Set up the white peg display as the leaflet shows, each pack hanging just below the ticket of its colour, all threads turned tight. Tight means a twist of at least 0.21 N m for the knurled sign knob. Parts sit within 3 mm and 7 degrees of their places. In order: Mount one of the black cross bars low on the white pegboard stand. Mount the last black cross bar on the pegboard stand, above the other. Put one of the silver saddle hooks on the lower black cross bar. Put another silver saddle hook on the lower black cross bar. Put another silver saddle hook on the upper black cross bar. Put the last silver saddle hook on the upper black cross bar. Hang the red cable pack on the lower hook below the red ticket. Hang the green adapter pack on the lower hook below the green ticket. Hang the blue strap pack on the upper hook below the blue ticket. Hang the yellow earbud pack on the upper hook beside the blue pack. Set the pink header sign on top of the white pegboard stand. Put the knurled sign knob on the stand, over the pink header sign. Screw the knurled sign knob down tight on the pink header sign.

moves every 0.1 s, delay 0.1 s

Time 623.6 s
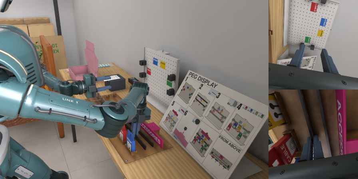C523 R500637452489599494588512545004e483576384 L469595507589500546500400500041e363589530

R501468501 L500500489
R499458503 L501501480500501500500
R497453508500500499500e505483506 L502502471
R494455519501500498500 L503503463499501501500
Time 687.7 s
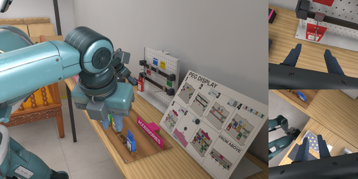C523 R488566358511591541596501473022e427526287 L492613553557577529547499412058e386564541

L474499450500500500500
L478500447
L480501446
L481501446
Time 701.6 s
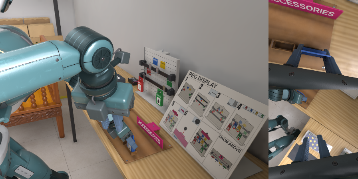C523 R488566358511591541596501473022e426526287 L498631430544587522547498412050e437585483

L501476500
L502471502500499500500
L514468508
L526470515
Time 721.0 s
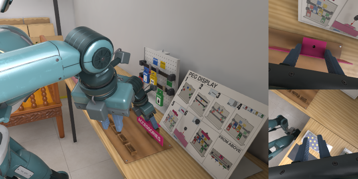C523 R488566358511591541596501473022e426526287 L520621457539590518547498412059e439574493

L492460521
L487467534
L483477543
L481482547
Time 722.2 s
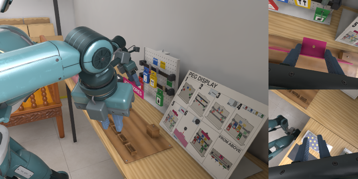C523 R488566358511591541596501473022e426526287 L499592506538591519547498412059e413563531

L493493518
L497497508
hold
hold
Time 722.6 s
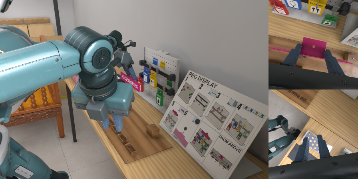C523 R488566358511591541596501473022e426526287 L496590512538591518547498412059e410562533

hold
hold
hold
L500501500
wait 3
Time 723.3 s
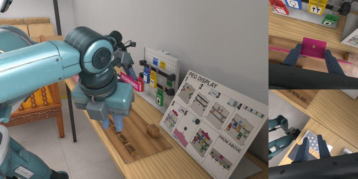C523 R488566358511591541596501473022e426526287 L496590512538591518547498412059e410563533

R500498500 L500498500e500495501
R500493500e500494500 L500493500e500490501
R500487500e500487500 L500486500e500485500
R500480500e500481500 L500479500e501480500
R500474500e501480500 L500474499e502477500
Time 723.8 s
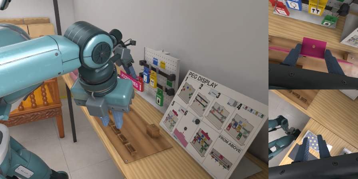C523 R488560358511591541596501473022e427521287 L496585512538591518547498412059e410557533

R500476500e501481500 L500476500e501479500
R500479500e500481500 L500479500e501480499
R500482500e499480500 L500482500e500481500
R500482500e500481500 L500482500e500482500
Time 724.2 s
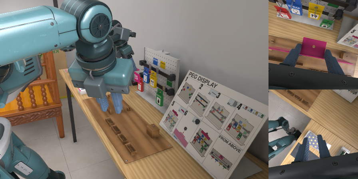C523 R488552358511591541596501473022e427513287 L496576512538591518547498412059e410548533

R500481500e500482500 L500481500e500481500
R500481500e500482500 L500481500e500481500
R500482500e500482500 L500481500e500481500
R500482500e500482500 L500482500e500482500
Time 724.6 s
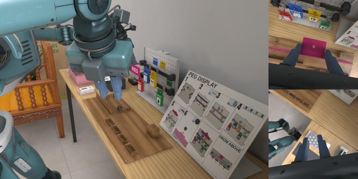C523 R488544358511591541596501473022e427506287 L496568512538591518547498412059e410540533

R500483500e500482500 L500483500e500483500
R500483500e500482500 L500484500e500483500
R500483500e500482500 L500483500e500482500
R500483500e499481500 L500483500e500482500
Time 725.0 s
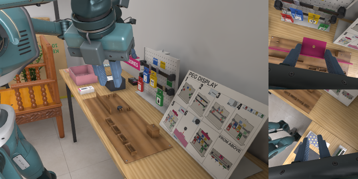C523 R488537358511591541596501473022e427498287 L496561512538591518547498412059e410533533

R500488500e499481500 L500487500e499485500
Le498492500
hold
hold
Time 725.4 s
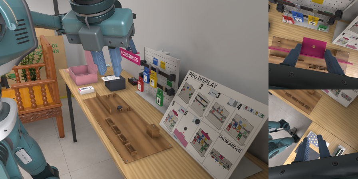C523 R488533358511591541596501473022e426493287 L496557512538591518547498412059e410529533

L500499500
hold
B501500500
B509503500
B522508500
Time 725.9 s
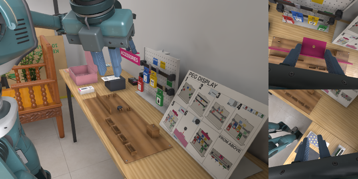C523 R488533358511591541596501473022e427493287 L496557512538591518547498412059e411529534

B536515500
R503500503499500500500 B547519500
B554522500
B556522500
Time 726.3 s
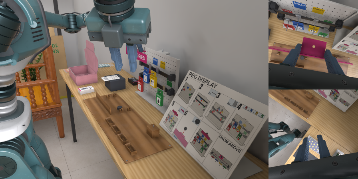C523 R500533370511591540596500473022e441493301 L508557524538591518547498412059e425529547

B554522500
B547519501
B536514501
B522508500
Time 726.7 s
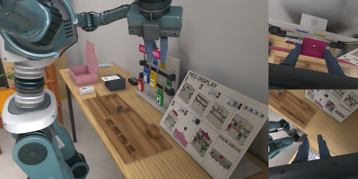C523 R517533387511591540596500473022e457493316 L525557541538591518547498412059e440529562

hold
hold
hold
hold
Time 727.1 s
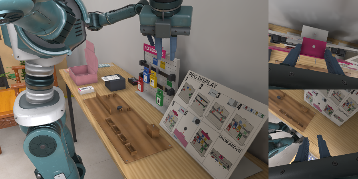C523 R520533389511591540596500473022e458493317 L528557543538591518547498412059e442529564

hold
hold
hold
L503500502
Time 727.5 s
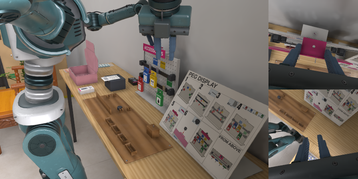C523 R520533389511591540596500473022e458493317 L528557543538591518547498412059e441529564

L508502505
L512503506
L514503507501500499500
L514502508
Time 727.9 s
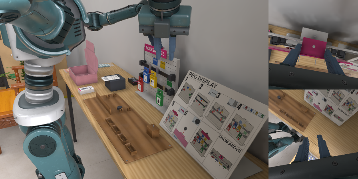C523 R520533389511591540596500473022e458493317 L531558545538591518547498412059e444529562

L513503508
L509504505
L504506502
L501507500
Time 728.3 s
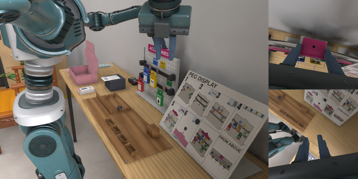C523 R520533389511591540596500473022e458493317 L536559548539590519547498412059e446529561

L500507500
L500506500
L500507500
L500507500
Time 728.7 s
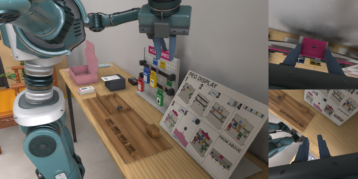C523 R520533389511591540596500473022e458493317 L536562548539590519547498412059e445530561

L500506500
hold
hold
hold
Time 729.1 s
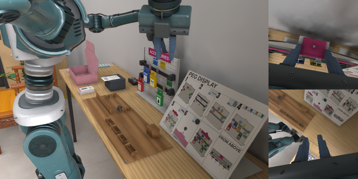C523 R520533389511591540596500473022e458493317 L536564548539590519547498412059e445531561

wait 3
L499499500
hold
hold
L500500500
L500500500500500500511
hold
hold
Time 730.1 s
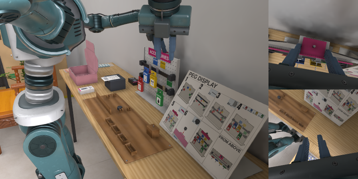C523 R520533389511591540596500473022e458493317 L536564548539590519547498412069e445531561

hold
L499499500
L497494499
L493489497500499500500
L482488491498495501500
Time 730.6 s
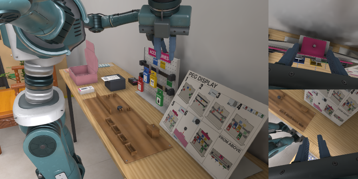C523 R520533389511591540596500473022e458493317 L535562548539590519547498412070e445530562

L469492484496490502500
L458501479493485502500
L453510476492482503500
L451515474491480503500
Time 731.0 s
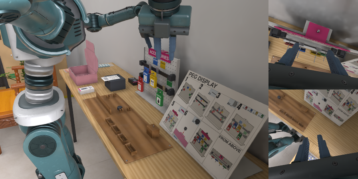C523 R520533389511591540596500473022e458493317 L522561540535592518561493421070e438532565

L451516474491480504496
L451519474491479504500
L453523475491478504495
L457530476490476504500
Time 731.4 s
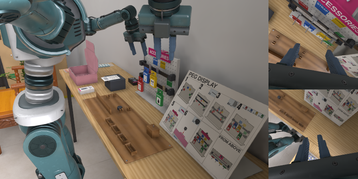C523 R520533389511591540596500473022e458493317 L502568529526596515581487443063e430538566

L461536479491474504496
L467543481492473504500
L473547484492472505496
L480551488493473505500
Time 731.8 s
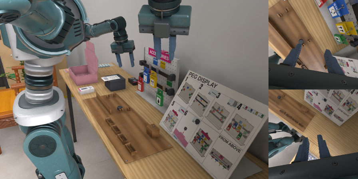C523 R520533389511591540596500473022e458493317 L487584521516598510597486479055e422548564

L486554491494474505493
L490555493495474504500
L492554493495474504495
L492551494495476504500
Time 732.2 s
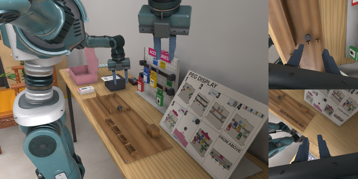C523 R520533389511591540596500473022e458493317 L481607517507600505598493518043e417557559

L493546494495479503500
L495534496497484502500
L498521498498490501500
L499509499499496501500
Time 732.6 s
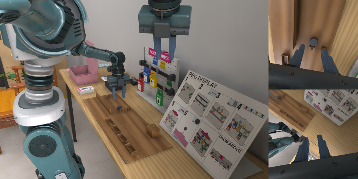C523 R520533389511591540596500473022e458493317 L479624515502600500590499544043e414563555

L500503500500499500497
L500500500
L500500500500500500500
hold
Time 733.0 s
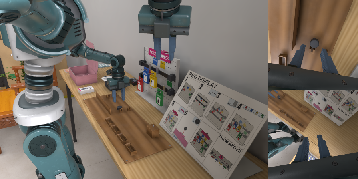C523 R520533389511591540596500473022e458493317 L479625515501600499589499546040e414563555

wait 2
L501503500
L501508500
L502515500
L502519500
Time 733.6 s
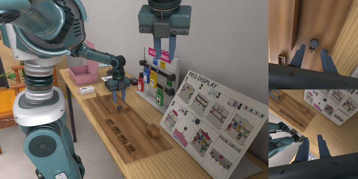C523 R520533389511591540596500473022e458493317 L479628515501600499589499546040e414564554

L502520500
L501517501
L500513500
L500509500
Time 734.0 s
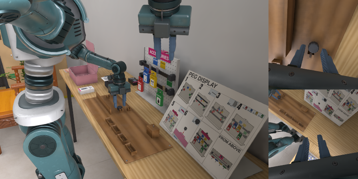C523 R520533389511591540596500473022e458493317 L480635515501600499589499546040e415566552

L500505500
L500502500
hold
L500500500500500500461
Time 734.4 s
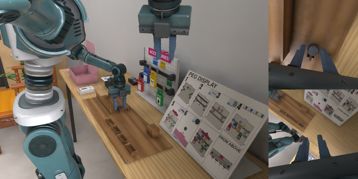C523 R520533389511591540596500473022e458493317 L480637515501600499589499546040e415567551

hold
hold
hold
hold
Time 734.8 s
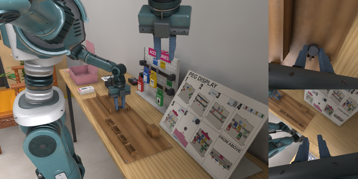C523 R520533389511591540596500473022e458493317 L480637515501600499589499546027e415567551

hold
L500494500
L500486500
L500472501500499500500
L501461501500498500500
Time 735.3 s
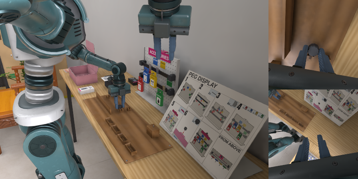C523 R520533389511591540596500473022e458493317 L480633515501600499589499546027e414565553

L503452502500493500500
L504448503500486501500
L507446504500478501500
L509447506500472501500
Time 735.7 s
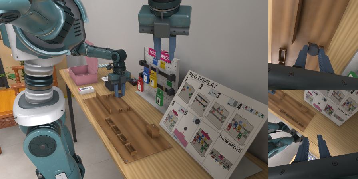C523 R520533389511591540596500473022e458493317 L481613516501600499581499558027e417561556

L511450507500467501500e516488506
L512453507500463500500e520478511
L512454507500462500500e521470515
L511454508500462501500e521466515
